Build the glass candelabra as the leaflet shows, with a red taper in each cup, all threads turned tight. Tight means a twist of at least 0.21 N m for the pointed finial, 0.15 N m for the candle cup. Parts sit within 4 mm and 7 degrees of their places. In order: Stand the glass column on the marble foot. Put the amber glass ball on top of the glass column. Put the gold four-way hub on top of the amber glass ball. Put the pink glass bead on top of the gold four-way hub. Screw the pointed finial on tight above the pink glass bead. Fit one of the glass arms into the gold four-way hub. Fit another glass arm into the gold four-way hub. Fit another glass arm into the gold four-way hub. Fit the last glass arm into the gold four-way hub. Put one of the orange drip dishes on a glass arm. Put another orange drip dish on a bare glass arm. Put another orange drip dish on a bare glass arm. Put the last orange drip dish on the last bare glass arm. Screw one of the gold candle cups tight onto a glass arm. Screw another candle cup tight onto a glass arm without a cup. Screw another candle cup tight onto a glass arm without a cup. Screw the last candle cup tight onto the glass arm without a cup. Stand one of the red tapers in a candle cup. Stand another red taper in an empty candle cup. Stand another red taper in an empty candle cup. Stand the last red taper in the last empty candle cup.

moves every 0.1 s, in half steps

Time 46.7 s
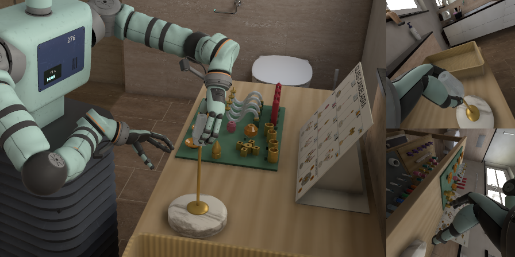C529 R481683545573558464548493587079t513493604i518584606m503586605e425646468 L508642504467594490471500596033t512486604i520441606m505441605e506623600

hold
hold
hold
hold
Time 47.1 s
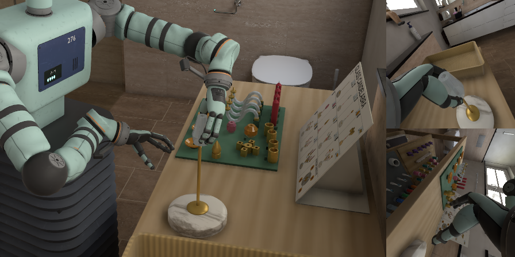C529 R481683544573558464548493587079t513493604i518584606m503586605e425646468 L508642504467594491471499596033t512487604i520441606m505441605e506623600

hold
Lt503478495
L496498500
L495498498
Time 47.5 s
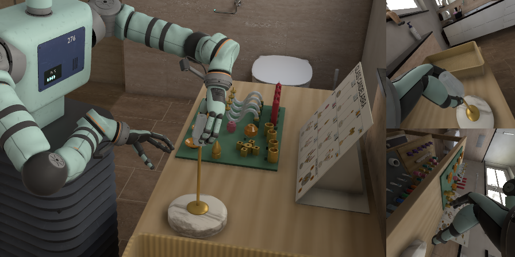C529 R481683544573558464548493587079t513493604i518584606m503586605e425646468 L508642504467594491471499596033t512487605i520441606m505441605e506623600

hold
L499498498
L502498499
L501498502
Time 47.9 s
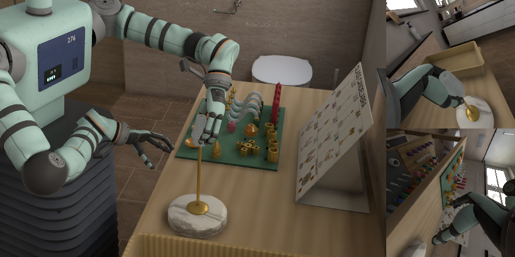C529 R481683545573558464548493587079t513493604i518584606m503586605e425646468 L508642503467594491471499596033t513487605i520441606m505442605e506623599

L502498504
L500498504
L497498504
L496498505
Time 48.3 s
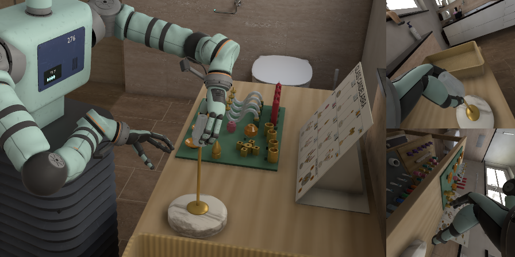C529 R481683544573558464548493587079t513493604i518584606m503586605e425646468 L508643504467594491471499596033t513487605i520441606m505442605e506623600

L495496503
L494494501
L495496498
L496496497
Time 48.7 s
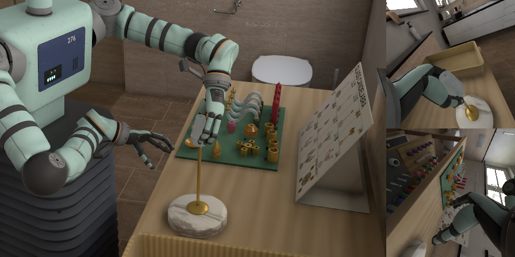C529 R481683544573558464548493587079t513493604i518584606m503586605e425646468 L507643504467594491471499596033t513487605i520441606m505441605e506623600

hold
L499496498
L500496500t500478495
L499496503
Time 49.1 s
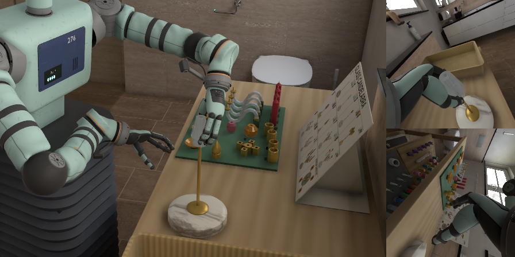C529 R481683545573558464548493587079t513493604i518584606m503586605e425646468 L507643503467594491471499596033t513487605i520442605m505442605e506623600

L499500503
L499502503
L498502501
L498504501
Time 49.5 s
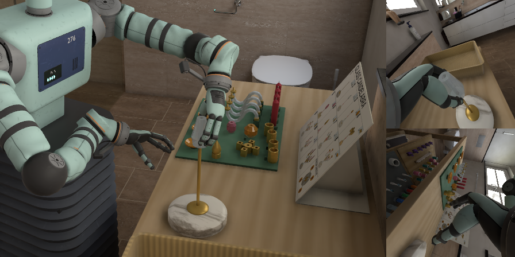C529 R481683544573558464548493587079t513493604i518584606m503586605e425646468 L507644504467594491471499596033t512487604i520442605m505441605e506624600

L498504501
L498504501
L498504501
L498504501
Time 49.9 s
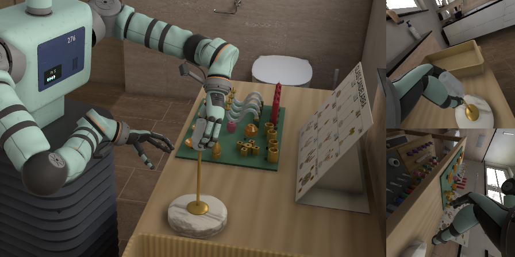C529 R481683544573558464548493587079t513493604i518584606m503586605e425646468 L507645503467594491471499596033t512487604i520442605m505442605e505625600

hold
Lt503477495
hold
hold
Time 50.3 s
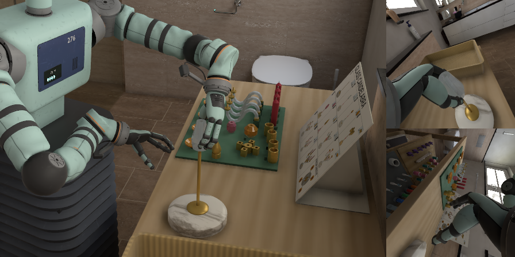C529 R481683544573558464548493587079t513493604i518584606m503586605e425646468 L507646504467594491471499596033t512487604i520442605m505442605e505625600

L498510501
L498522501
L498534501
L498544501
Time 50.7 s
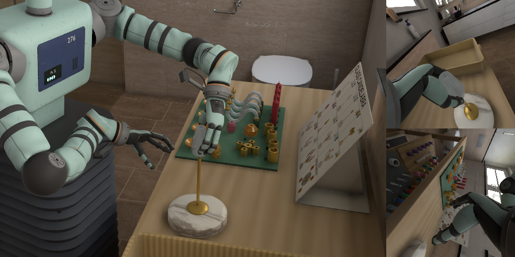C529 R481683544573558464548493587079t513493604i518584606m503586605e425646468 L507651504467594491471499596033t513487605i520442605m505442605e505628601

L498550501
L498554501
L498558501
L498558501
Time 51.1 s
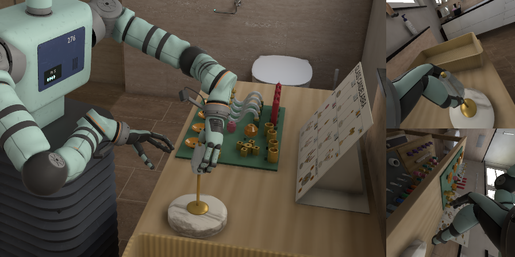C529 R481683544573558464548493587079t513493604i518584606m503586605e425646468 L507664504467594491471499596033t513487605i520442605m505442605e502635601

L498558501
L498556501
L498554501
L498554501
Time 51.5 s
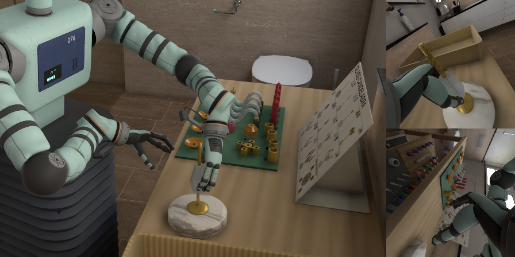C529 R481683544573558464548493587079t513493604i518584606m503586605e425646468 L508677504467594491471500596033t513487605i520442605m505442605e499642601

L498546501
L498534501
L498522501
L498514501t501477495m500508497
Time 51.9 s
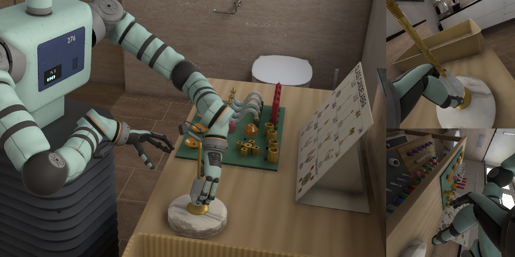C529 R481683544573558464548493587079t513493604i518584606m503586605e425646468 L508686504467594491471499596033t513487605i520442605m505442605e497646601

L498510501
L498506501
hold
L498498501
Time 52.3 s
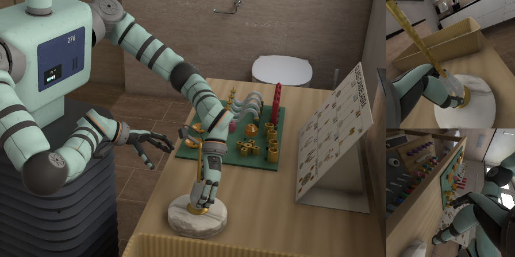C529 R481683544573558464548493587079t513493604i518584606m503586605e425646468 L507688504467594491471500596034t512488605i520441606m505441605e496647601

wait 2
Lt501488499i499506499m500504499
Lt500501500i500501500m500501500
Li500499500m500499500
Lt500501500i500498500m500498500
Lt500501500i500498500m500498500
Lt500502500i500497500m500497500
Lt500505500i500491500m500492500
Lt500503500
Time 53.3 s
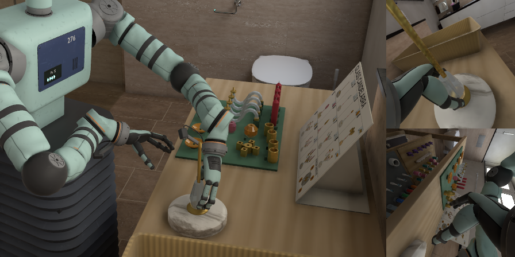C529 R481683544573558464548493587079t513493604i518584606m503586605e425646468 L508688504467594491471499596046t512493605i520434606m505435605e496647601

Lt501500500
Lt500498500
hold
Lt500498500
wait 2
L498482501
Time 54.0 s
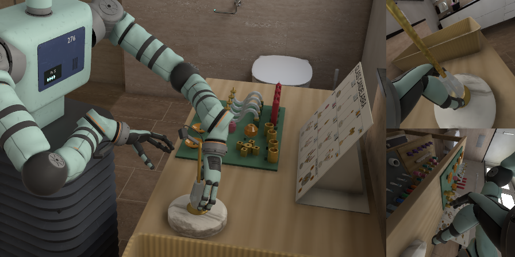C529 R481683544573558464548493587079t513493604i518584606m503586605e425646468 L507688504467594491471499596047t513491605i520431606m505431605e496647601

L498464501
L498446501
L498432505t500503500i500497500m500496501
L506430521500498500500t500506500i500494500m500494501
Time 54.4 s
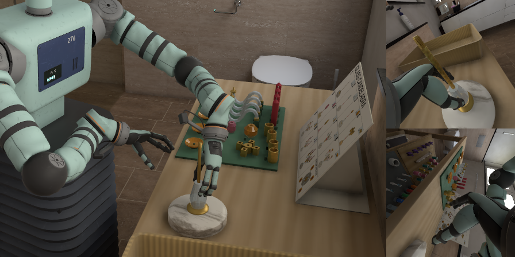C529 R481683544573558464548493587079t513493604i518584606m503586605e425646468 L508675504468594490471500596050t513492605i520429606m505429606e499642602

L515440542500496500500m500494500
L526470568499492503500
L535498590499488503500
L539512599499488503500
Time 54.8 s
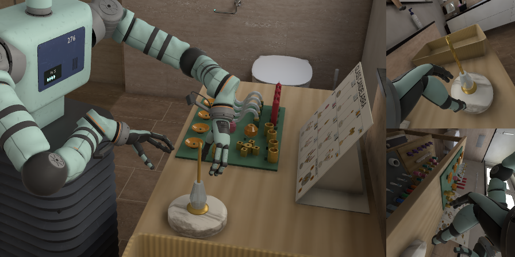C529 R481683544573558464548493587079t513493604i518584606m503586605e425646468 L514671520468594487464500593059t513496605i520425606m505425605e503640616

L541514602501488502500
L542514600501486502500
L544512599501486502500
L546508598501488502500
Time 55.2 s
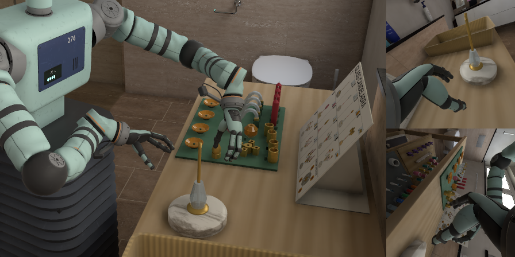C529 R481683545573558464548493587079t513493604i518584606m503586605e425646468 L525674542468593484454500589059t513496605i520425606m505425605e502641636

L549504596500488500500
L550504593500486500500
L550502593501486502500
L547502595501486502500
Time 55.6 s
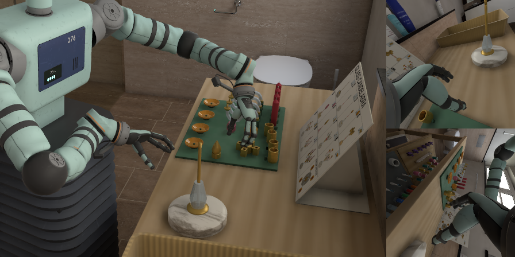C529 R481683545573558464548493587079t513493604i518584606m503586605e425646468 L536675563469593480445500584059t513496605i520425606m505425605e498639651

L543502597500486500500e476494550
L539504599500488500500
L535506599500488500500
L531506601500486500500
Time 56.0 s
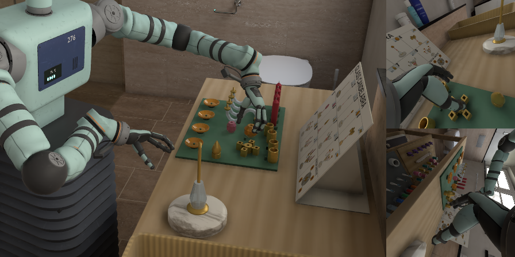C529 R481683545573558464548493587079t513493604i518584606m503586605e425646468 L545677585471593476437500578059t513496605i520425606m505425605e492636663

L527506601500486500500
L523506598500488500500
L522508592501488502500
L516516571501490502500
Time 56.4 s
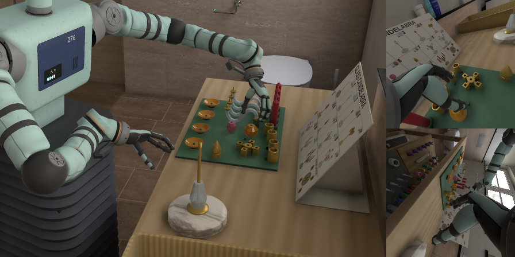C529 R481683545573558464548493587079t513493604i518584606m503586605e425646468 L551679606473593473430500571059t513496605i520425606m505425605e486634672

L508524547502494499500
L505526522
L501524506
L497514499
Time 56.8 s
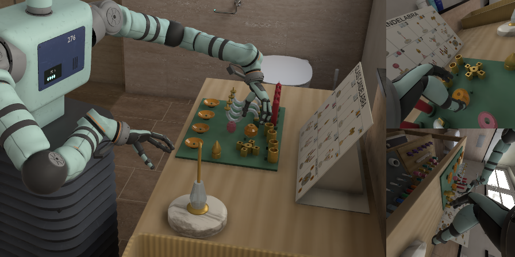C529 R481683545573558464548493587079t513493604i518584606m503586605e425646468 L552685610474593473429500570059t513496605i520425606m505425605e484636673

L496502497500500500500
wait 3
L497496499
hold
L496496497
hold
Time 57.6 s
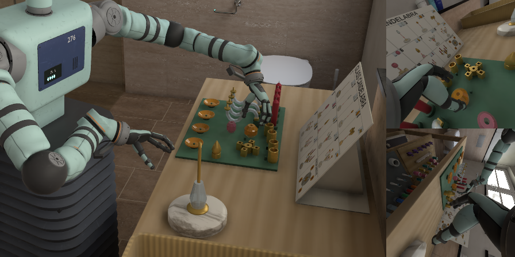C529 R481683545573558464548493587079t513493604i518584606m503586605e425646468 L552686610474593473429500570059t513496605i520425606m505425605e484637672

hold
hold
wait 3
L496508500
L496520502
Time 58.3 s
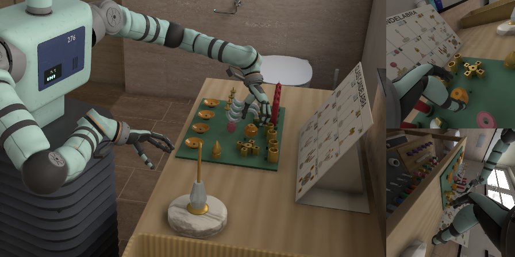C529 R481683545573558464548493587079t513493604i518584606m503586605e425646468 L552687610474593473429500570059t513496605i520425606m505425605e484637672

L496530502500498500500
L496536500
L497530499
L497522499
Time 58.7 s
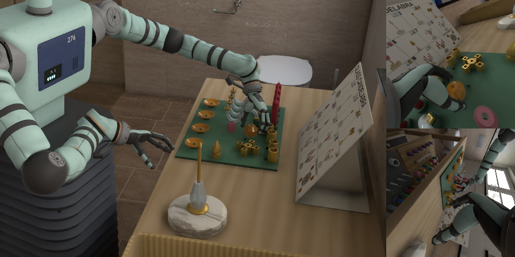C529 R481683545573558464548493587079t513493604i518584606m503586605e425646468 L552695610474593473428500570059t513496605i520425606m505425605e483642670

hold
L497500499
hold
Lt500496500i500503500m500505500
hold
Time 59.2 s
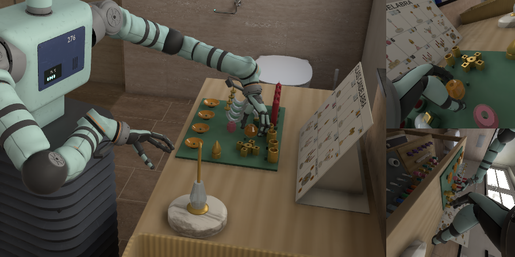C529 R481683545573558464548493587079t513493604i518584606m503586605e425646468 L552696610474593473428500570056t513495605i520426606m505427605e483643670

Lt500496500i500503500m500505500
Lt500496500i500503500m500505500
Lt500496500i500503500m500505500
Li500504500m500505500
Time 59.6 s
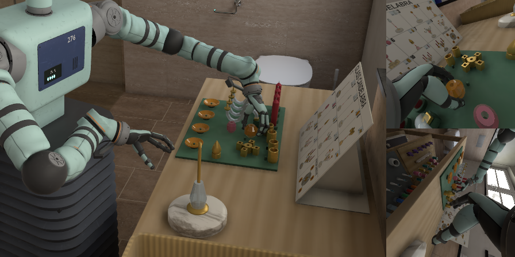C529 R481683545573558464548493587079t513493604i518584606m503586605e425646468 L552696610474593473428500570046t513490605i520430606m505433605e483643670

Lt500496500i500504500m500505500
Lt500496500i500504500m500505500
Lt500501500i500505500m500505500
Li500505500m501500500
